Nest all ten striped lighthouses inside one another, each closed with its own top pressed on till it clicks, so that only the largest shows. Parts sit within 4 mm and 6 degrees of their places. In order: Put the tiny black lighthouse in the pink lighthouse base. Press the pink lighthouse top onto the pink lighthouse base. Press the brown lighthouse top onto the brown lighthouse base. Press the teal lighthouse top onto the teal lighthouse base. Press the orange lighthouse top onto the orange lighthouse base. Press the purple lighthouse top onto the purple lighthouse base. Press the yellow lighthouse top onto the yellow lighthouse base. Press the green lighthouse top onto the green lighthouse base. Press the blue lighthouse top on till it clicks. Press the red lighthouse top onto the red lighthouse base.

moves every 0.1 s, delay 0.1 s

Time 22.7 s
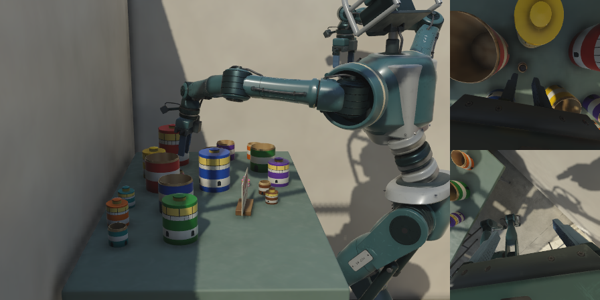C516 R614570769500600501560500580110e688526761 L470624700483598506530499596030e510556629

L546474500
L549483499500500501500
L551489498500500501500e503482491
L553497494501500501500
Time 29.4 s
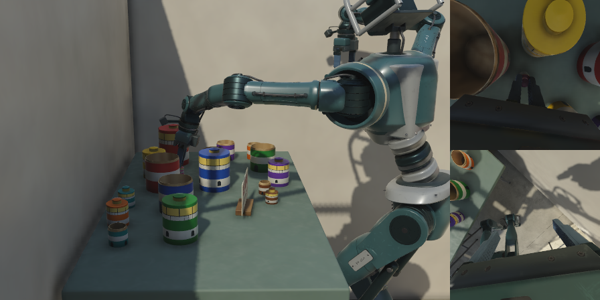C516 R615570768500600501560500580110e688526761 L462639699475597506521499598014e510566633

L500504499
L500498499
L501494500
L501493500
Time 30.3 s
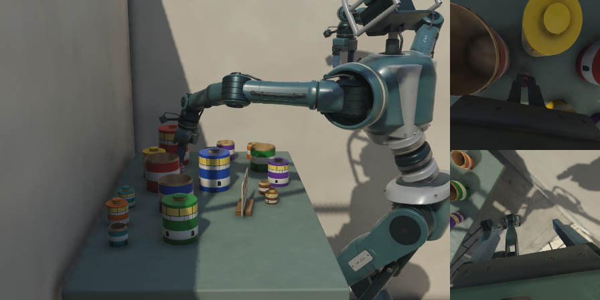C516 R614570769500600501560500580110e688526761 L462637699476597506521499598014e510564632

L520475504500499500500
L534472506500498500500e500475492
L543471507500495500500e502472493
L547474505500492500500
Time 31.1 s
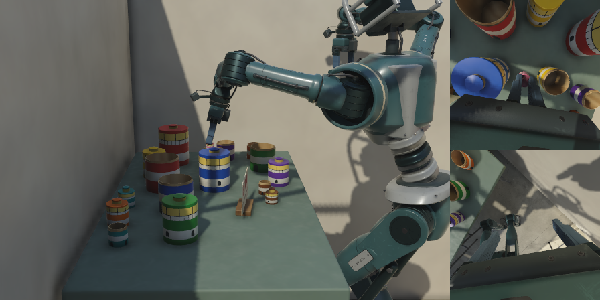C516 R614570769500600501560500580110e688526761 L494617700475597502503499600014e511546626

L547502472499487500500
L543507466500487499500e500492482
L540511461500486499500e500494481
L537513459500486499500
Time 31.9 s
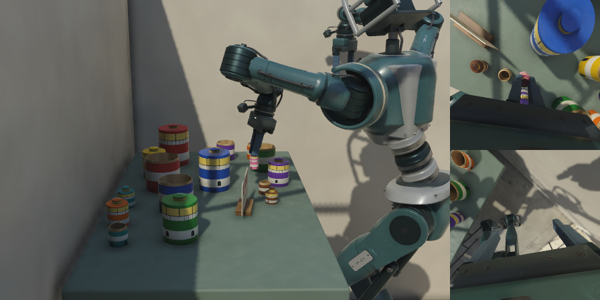C516 R614570769500600501560500580110e688526761 L528623669476597493465499594014e511544609

L513511481500496499500
L506510491500498500500
L502507497
hold
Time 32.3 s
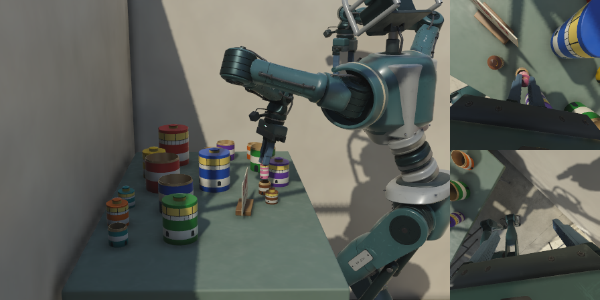C516 R614570769500600501560500580110e688526761 L532627662477597491461499592014e511545608

hold
hold
L500502500
L499505499
L499509499
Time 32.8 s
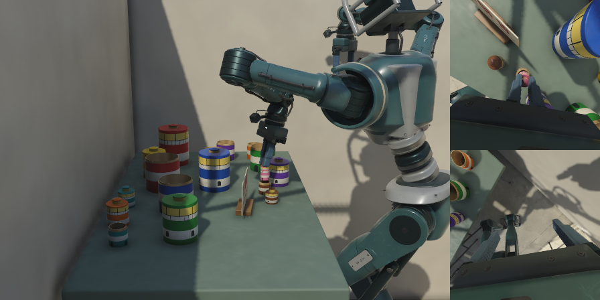C516 R614570769500600501560500580110e688526761 L533628662477597491461499592014e510545608

L500510500
L501507500
hold
hold
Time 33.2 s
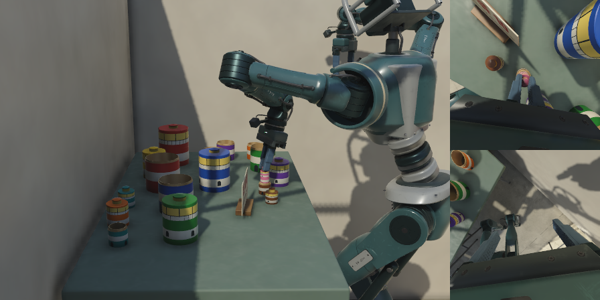C516 R614570769500600501560500580110e688526761 L532631662477597491461499592014e510547609

hold
L500509500499500501500
L501517500499500502500
L501517500
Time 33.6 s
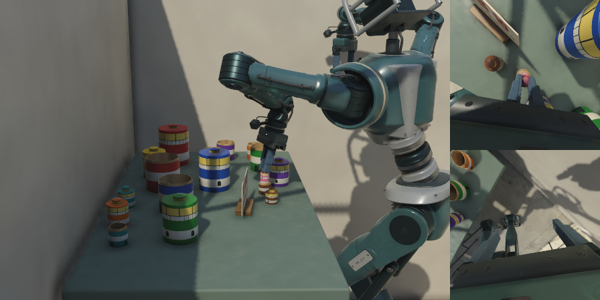C516 R614570769500600501560500580110e688526761 L533635662476596490461500592014e509549611

L500511500
L500506500
L500503501499500500520
hold
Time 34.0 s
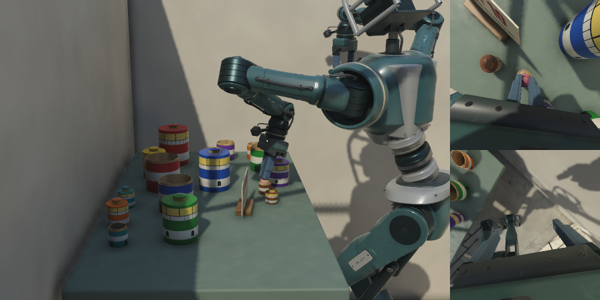C516 R614570769500600501560500580110e688526761 L533638662475596490461500592016e509551613

L500500500500500500500
hold
hold
hold
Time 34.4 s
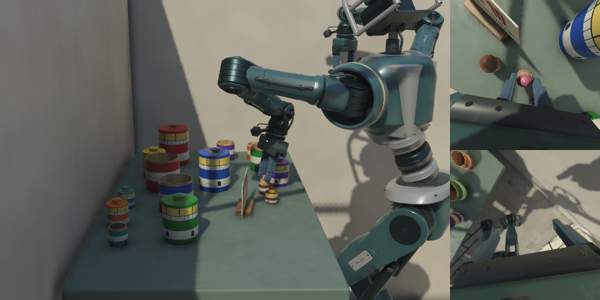C516 R614570769500600501560500580110e688526761 L533638662475596490461500592034e509551613

L500495500499498501500
L500490498499495502500
L500483493498490504500
L502479486497485505500e504485500
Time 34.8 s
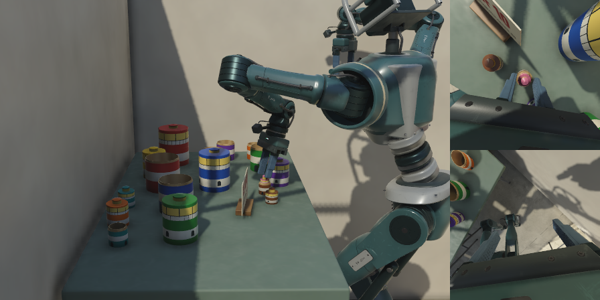C516 R614570769500600501560500580110e688526761 L533634661473595486454500589034e509549613

L505480476496484505500
L507486468495484505500
L507495466495483506500
L507503469496484506500
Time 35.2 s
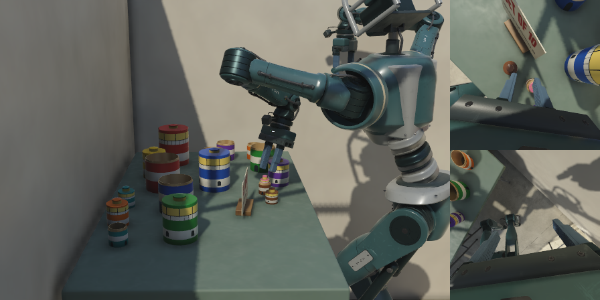C516 R614570768500600501560500580110e688526761 L535628649471592474434500575034e510545610

L505509477497489504500
L503512485498494502500
L502511493
L501508498e498510501
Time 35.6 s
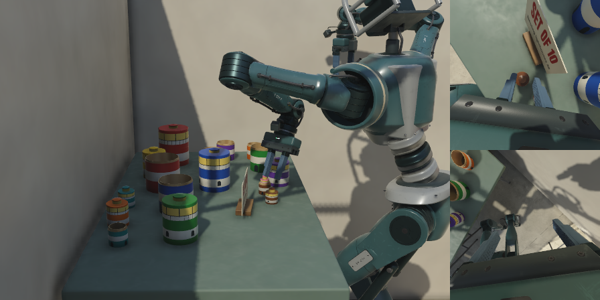C516 R614570769500600501560500580110e688526761 L537633641470590468426500567034e510548609

hold
hold
hold
L500512500
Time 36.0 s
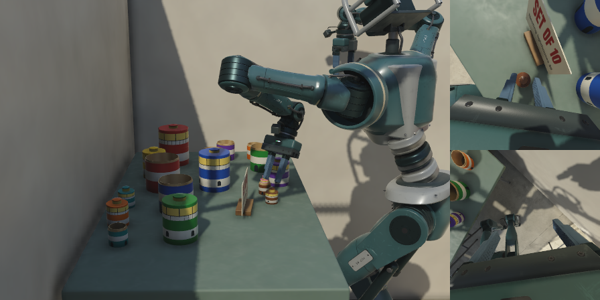C516 R614570769500600501560500580110e688526761 L537634642470590468426500567034e509550609

L501523499e496520504
L501521499e496522501
L500511500e498517498
hold
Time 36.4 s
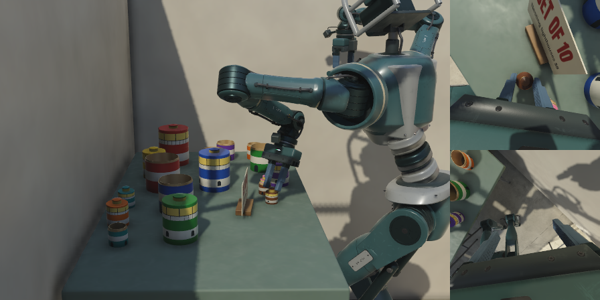C516 R614570769500600501560500580110e688526761 L537641641470590468426500567034e508558610

L500501500
hold
L500500500500500500466
hold
hold
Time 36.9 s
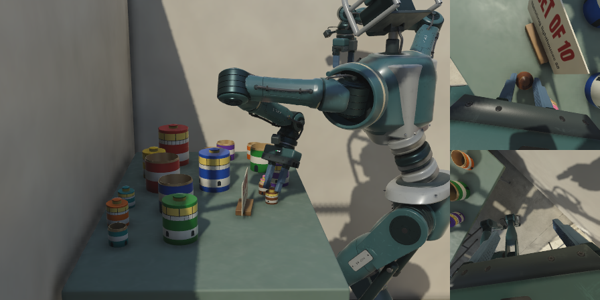C516 R614570769500600501560500580110e688526761 L537641641470590468426500567025e508558610

hold
hold
hold
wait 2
L500495500
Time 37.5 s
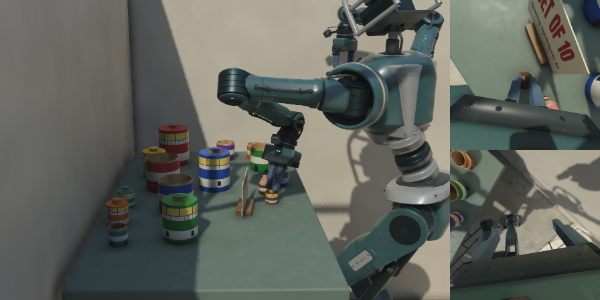C516 R614570769500600501560500580110e688526761 L537641641470590468426500567016e508558610

L500487500
L500475503
L499466508
L497462516500503500500
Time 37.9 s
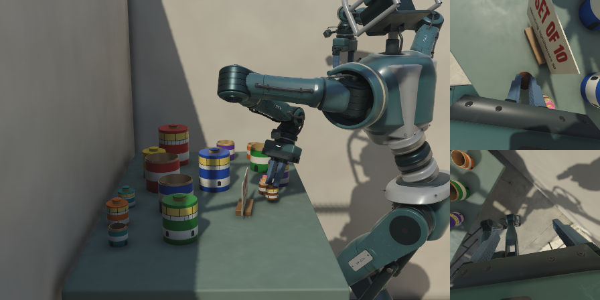C516 R614570769500600501560500580110e688526761 L537634642470590468426499567016e509553608

L496463524500508500500
L494473532499513500500
L492485536499517500500e504486525
L493500531500518500500
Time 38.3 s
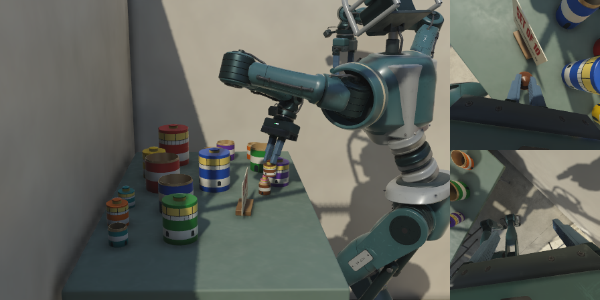C516 R614570769500600501560499580110e688526761 L535620653466590472436500577016e510545615

L495510523501517500500
L497513513501511500500
L498510505500505500500
L500505500
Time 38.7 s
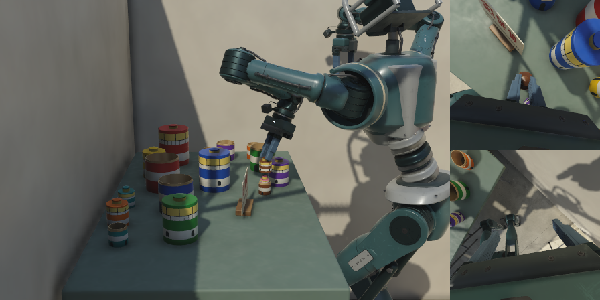C516 R614570769500600501560499580110e688526761 L533624662461590479452500588016e510547620

L500502499
hold
hold
L500506500
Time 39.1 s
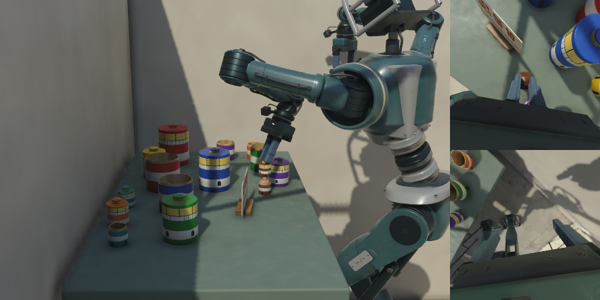C516 R614570769500600501560500580110e688526761 L533624662461590479453500588016e510547619

L500511500
L500513500
L500512500
L500511500
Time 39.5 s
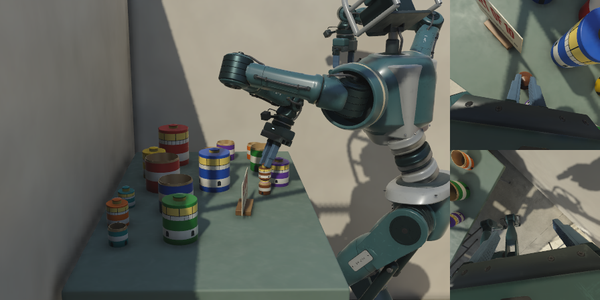C516 R614570769500600501560500580110e688526761 L533629662461590479453500588016e510550621

L500510501
L500506501
hold
hold
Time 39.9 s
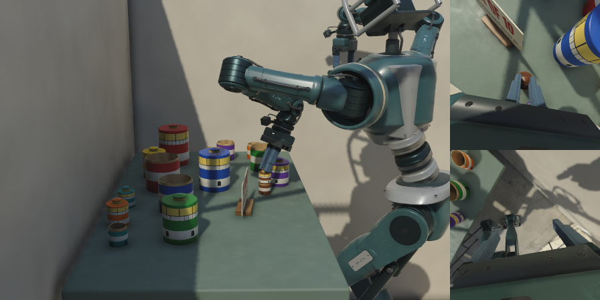C516 R614570769500600501560500580110e688526761 L533632662461590479453500588016e510552622

L500502500
L500505500
L500507500
L500510499
L500510499
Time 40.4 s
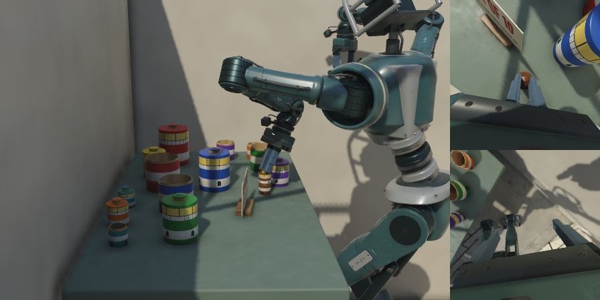C516 R615570769500600501560500580110e688526761 L533633662460589479453500588017e509552623

hold
L500505499
L500501499
L500497499
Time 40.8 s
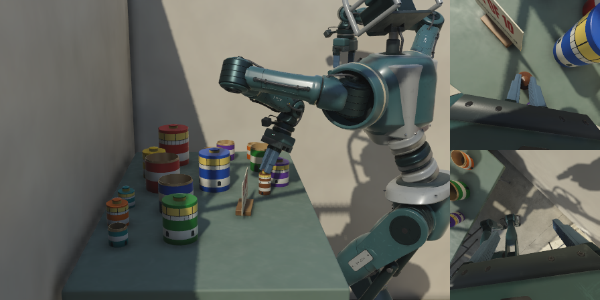C516 R615570769500600501560500580110e688526761 L533633662460589479453500588017e509552623

L500493500
L500493500
hold
hold
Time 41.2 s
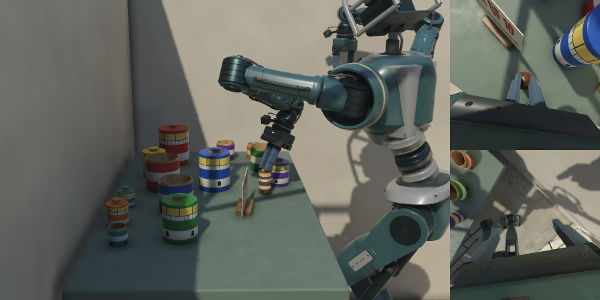C516 R614570769500600501560500580110e688526761 L533631662461590479453500588017e510551621

hold
L500492500
L499481501e503486496
L498466500e505477490
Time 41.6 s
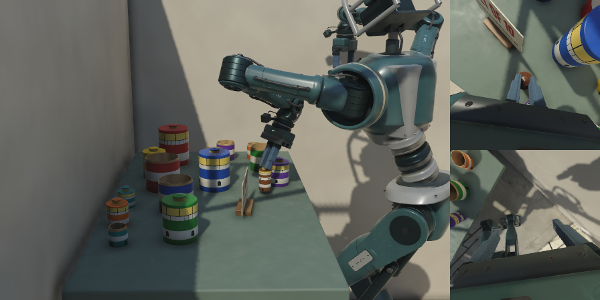C516 R614570769500600501560500580110e688526761 L533627662461590480453500588017e510549620

L497455499
L490450497
L482451493
L471459488
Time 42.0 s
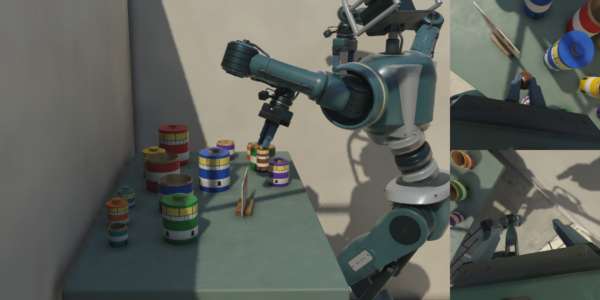C516 R614570769500600501560500580110e688526761 L529607661461590480453500588017e512539610

L462468483500500501500
L456478476
L456485471e509509453
L456492467
